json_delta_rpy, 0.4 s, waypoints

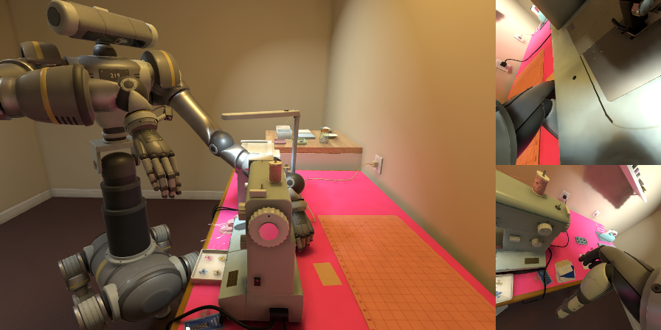R 594 -65 1049, 0 0 -100, 100 0 0, 81, tips 13 -10 103, 18 89 104, 3 90 105, -11 90 102, -24 88 86. L 642 320 748, -6 8 -99, -84 54 10, 6, tips 14 -25 90, 15 -51 90, 5 -36 59, -8 -34 54, -18 -33 48. Camera 1102 -279 1246, -72 63 -29, 66 75 -1

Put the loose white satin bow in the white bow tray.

{"right": {"position": {"x": 0.1, "y": 0.0, "z": 0.0}}, "left": {"position": {"x": -2.3, "y": 0.9, "z": 1.1}, "rotation": {"roll": 0.4, "pitch": 0.2, "yaw": 0.0}, "grip": 0.03, "thumb": {"thumb_x": 0.8, "thumb_y": -2.9, "thumb_z": -1.0}, "index": {"index_x": -0.3, "index_y": 1.9, "index_z": 0.3}, "middle": {"middle_x": 0.0, "middle_y": 0.0, "middle_z": -2.0}, "ring": {"ring_x": 0.0, "ring_y": 0.0, "ring_z": -2.7}, "little": {"little_x": 0.0, "little_y": -0.3, "little_z": -1.3}}}
